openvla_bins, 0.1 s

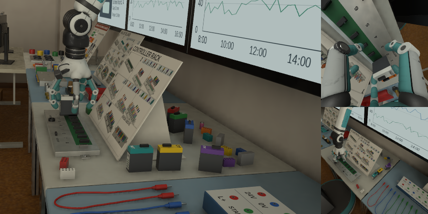R -280 -15 1218, -15 92 37, -34 -40 85, 93, tips 0 -53 147, 50 -16 147, 34 44 147, -33 44 147, -51 -16 147. Base. Camera 1160, 9 -97 -24

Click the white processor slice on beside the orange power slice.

128 128 128 128 129 127 126 128 128 128 128 128 128 128 128 128 129 128 128 128 128 128 128 128 128
